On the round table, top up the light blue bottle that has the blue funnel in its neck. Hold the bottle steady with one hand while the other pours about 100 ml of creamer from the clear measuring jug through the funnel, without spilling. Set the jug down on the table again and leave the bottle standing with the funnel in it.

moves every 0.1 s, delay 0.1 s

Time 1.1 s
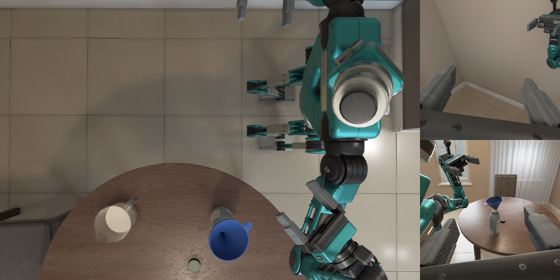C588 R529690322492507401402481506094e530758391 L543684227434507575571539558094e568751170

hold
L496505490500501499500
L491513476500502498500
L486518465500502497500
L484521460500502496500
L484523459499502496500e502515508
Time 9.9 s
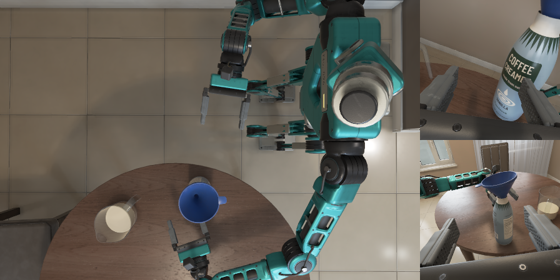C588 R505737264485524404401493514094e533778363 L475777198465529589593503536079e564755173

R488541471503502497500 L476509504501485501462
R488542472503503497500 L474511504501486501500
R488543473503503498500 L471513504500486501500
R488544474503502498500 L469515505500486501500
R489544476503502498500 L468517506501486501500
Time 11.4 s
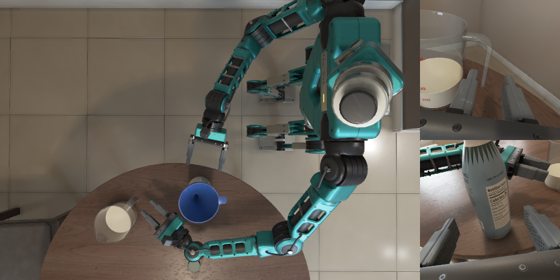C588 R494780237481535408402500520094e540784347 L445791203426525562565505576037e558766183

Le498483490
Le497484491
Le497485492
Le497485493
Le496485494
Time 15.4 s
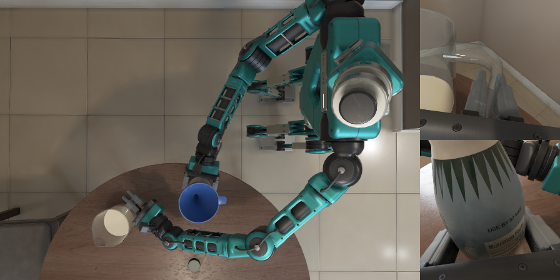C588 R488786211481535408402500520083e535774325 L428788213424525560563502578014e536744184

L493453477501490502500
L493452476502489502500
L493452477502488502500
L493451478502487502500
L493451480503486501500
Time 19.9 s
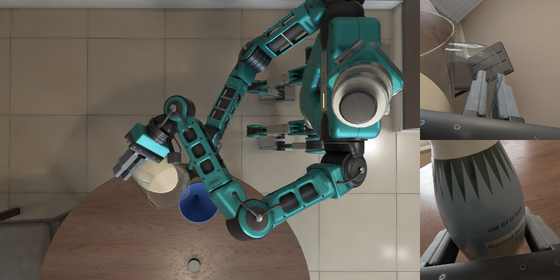C588 R488786211481535408402500520083e535774325 L443710236431519430440431541014e520692213

hold
hold
hold
hold
hold
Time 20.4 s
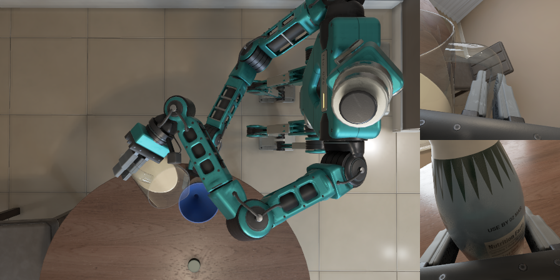C588 R488786211481535408402500520083e535774325 L443710236431519430440431541014e520692213

hold
hold
L507492494502500503500
L513486489505500506500
L513483487506500506500
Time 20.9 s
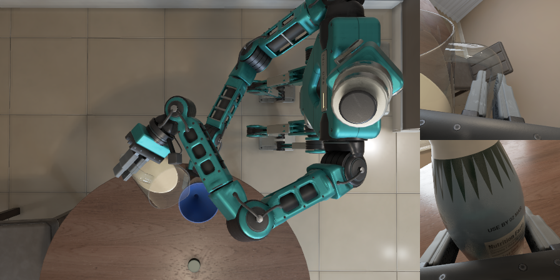C588 R488786211481535408402500520083e535774325 L445708235430518431443428539014e522691209

L509484489505499506500
L507485492505499507500
L507486495505500507500e507495493
L506489497504500506500e507495494
L506491497503500505500
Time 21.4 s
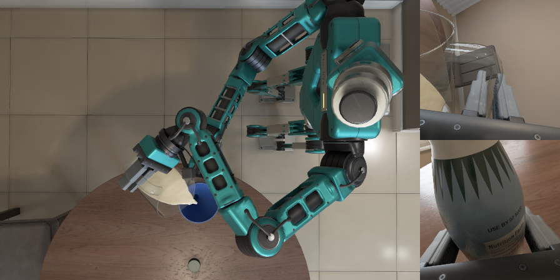C588 R488786211481535408402500520083e535774325 L450700230428515432454417530014e526689203

L505493497502500504500
L504493497502500503500
L503494498502500502500
L503495499502500502500
hold
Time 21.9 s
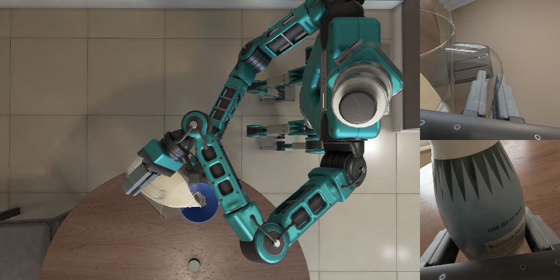C588 R488786211481535408402500520083e535774325 L452697228427514433460412526014e528689201

hold
hold
hold
hold
hold
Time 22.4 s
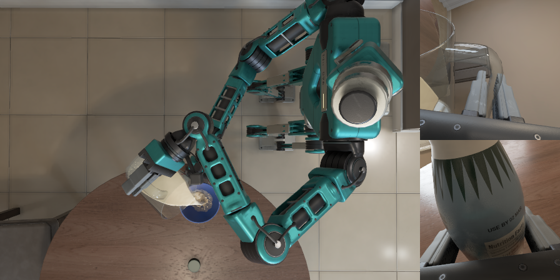C588 R488786211481535408402500520083e535774325 L452697228427513433461412526014e528689201

hold
hold
hold
hold
hold
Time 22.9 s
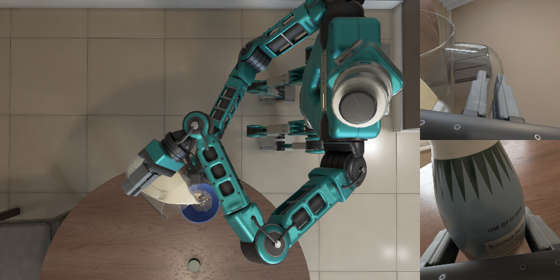C588 R488786211481535408402500520083e535774325 L452697228427513433461412526014e528689201

hold
hold
hold
hold
hold
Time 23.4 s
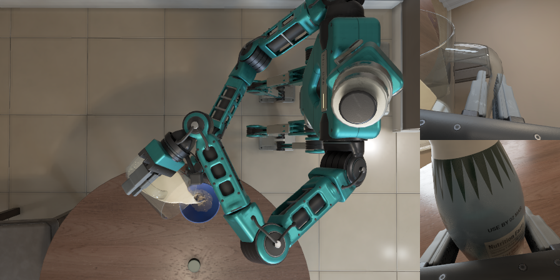C588 R488786211481535408402500520083e535774325 L452697228427513433461412526014e528689201

hold
L500500500
L497504502498500497500
L494509504495500493500
L492513506494500490500
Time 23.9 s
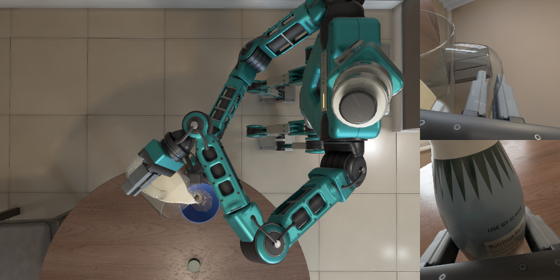C588 R488786211481535408402500520083e535774325 L451698229427514433458414528014e527690203

L491515507493500489500
L491516507493500490500
L492515506494500491500
L493512505494500491500
L494510505495500492500
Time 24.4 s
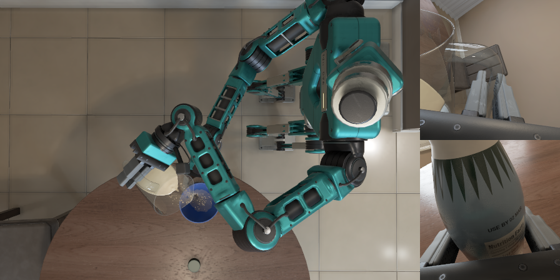C588 R488786211481535408402500520083e535774325 L446706232431518430443427538014e523691209

L497506503497500495500
hold
hold
hold
L488511511496500493500
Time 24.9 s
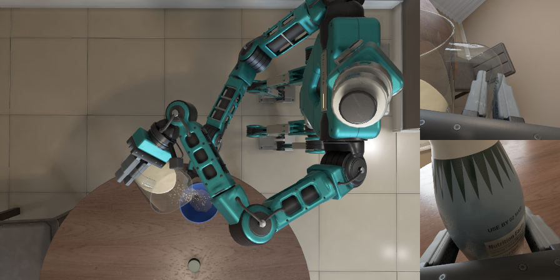C588 R488786211481535408402500520083e535774325 L445709233432520430439432540014e522692210

L476522521491500487500
L474527524489501486500
L478525518490501486500
L480518505490503486500e493507519
L481511490490507488500e499501500
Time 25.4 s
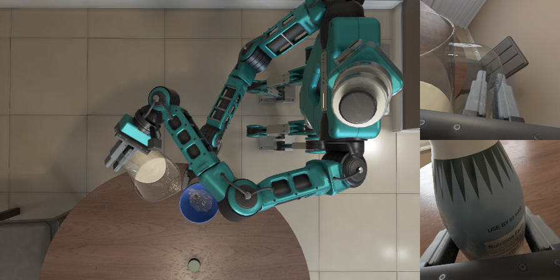C588 R488786211481535408402500520083e535774325 L433721242436523427427454550014e514697227

L486498471492510492500e508495474
L489488458495512496500e516491456
L491484454496514498500e522491450
L492485454495515499500e525494451
L492487455495515498500e527499454
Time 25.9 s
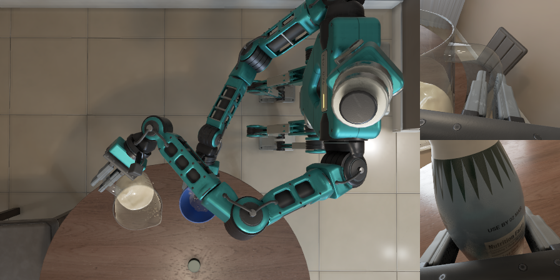C588 R488786211481535408402500520083e535774325 L425718223423520440437468570014e523694205

L493490457495516498500e528502458
L493495461495516498500e528506462
L494498464495516498500e527508467
L495502469495517499500e524510472
L496506473495517499500e522515475
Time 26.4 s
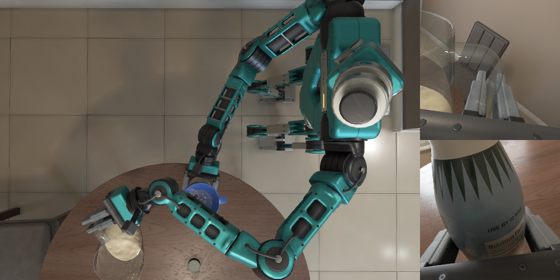C588 R488786211481535408402500520083e535774325 L421715201408517465462475589014e538699184

L497511478494516498500e518519479
L498514482494516499500e515516484
L499518487495516499500e513512488
L500522491495516499500e509512491
L501526496494517499500e506514493
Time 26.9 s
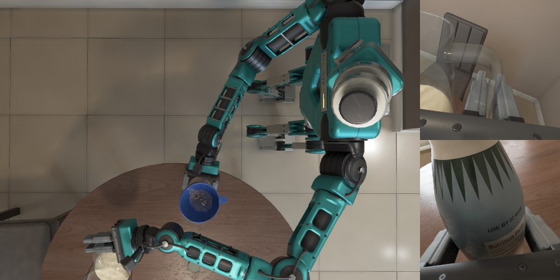C588 R488786211481535408402500520083e535774325 L420722191402516492489483598014e545706177

L502531500494517499500e502518495
L503535504494516499500
L504539508494516499500
Re500499500 L505543512495516499500e497531499
L506547516495516499500e496532502
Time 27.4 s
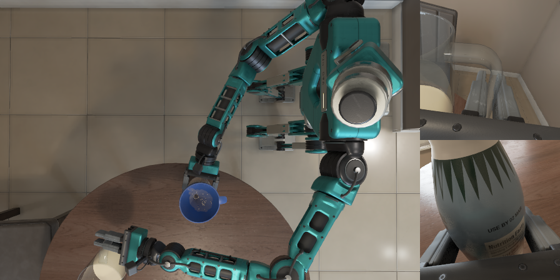C588 R488786211481535408402500520083e535774325 L421743193405518526525493597014e545721174

L507548518494515499500e492526505
L507546522495514500500e491524507
L508546523495513500500e492523508
L508546524495512499500e489522510
L507544524496511499500e489521512
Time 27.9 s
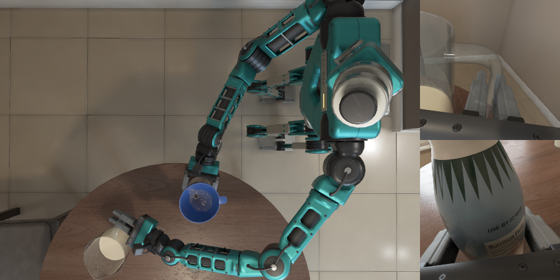C588 R488786211481535408402500520083e535774325 L425770204416522550551500586014e541736178

L507544523496511500500e487521515
L506539518496508500500e487519514
L504531512497505500500e492516512
L503523507497503501500e492513510
L501517504
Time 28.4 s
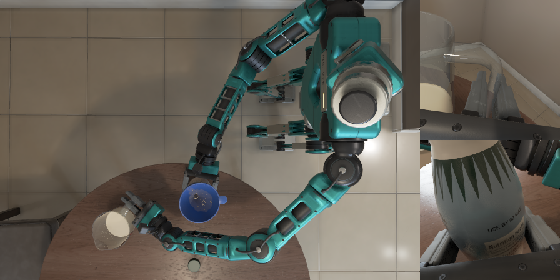C588 R488786211481535408402500520083e535774325 L428791214425525561564503577014e535746186

L500512501
L501511500
L500506500
hold
L500501500499501499500
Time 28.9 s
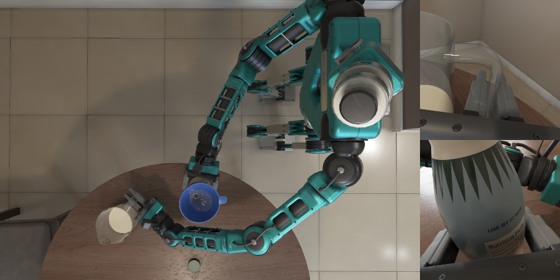C588 R488786211481535408402500520083e535773325 L428796214425525561564505577014e534749188

hold
hold
R500499500500500500511 L500502500501500500522
hold
hold
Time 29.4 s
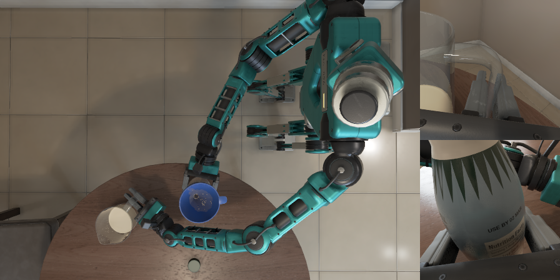C588 R488786211481535408402500520083e535773325 L428797214425525562565505576021e534749189

R500500500
hold
hold
R500500502 L502499499
R503499513 L508497493
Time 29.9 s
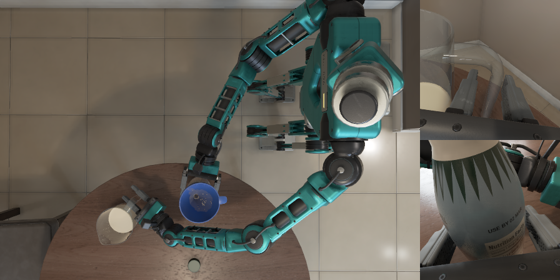C588 R488786211481535408402500520094e535774325 L428797214426525562565504576036e534749188

R505498526 L516494486
R507495538 L524491480
R509491544 L529488476
R510487546 L531486475
R509484545 L531486475
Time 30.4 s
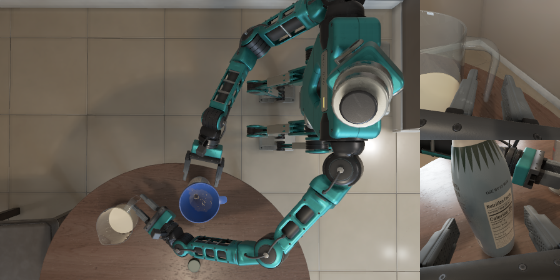C588 R492783229480535408402500521094e537781345 L440792204425525562564505576036e547743176

R508484541 L528487478
R507487534 L523489481
R504492520 L513494489
hold
hold
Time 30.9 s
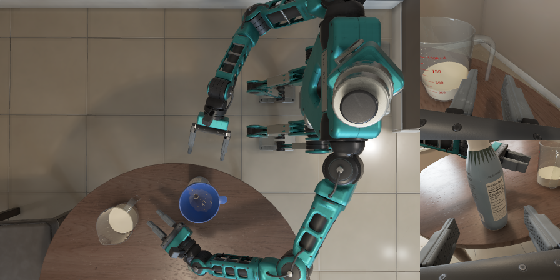C588 R495776246480535408402500521094e538783358 L452787195425525562565505576036e557738170

hold
hold
hold
hold
hold
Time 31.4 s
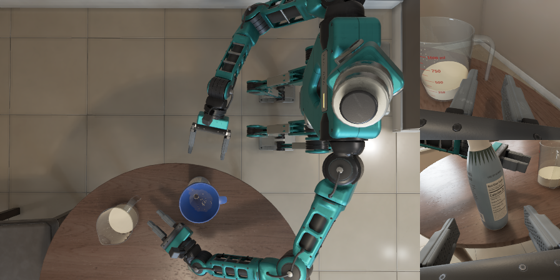C588 R495776246481535408402500521094e538782358 L451787195426525562565504576036e557738170

hold
hold
hold
hold
hold
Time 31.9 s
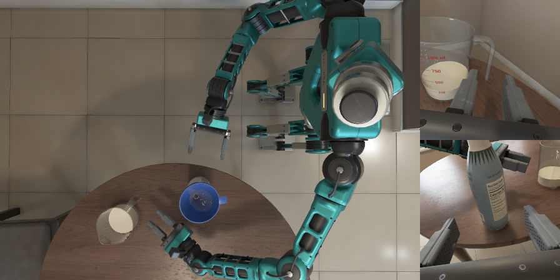C588 R495776246481535408402500520094e538782358 L451787195426525562565504576036e557738170

hold
hold
hold
hold
hold
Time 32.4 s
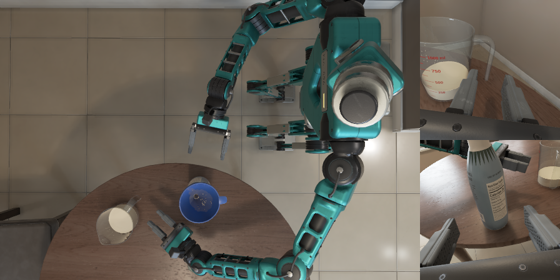C588 R495776246481535408402500520094e538782358 L451787195426525562565504576036e557738170

done
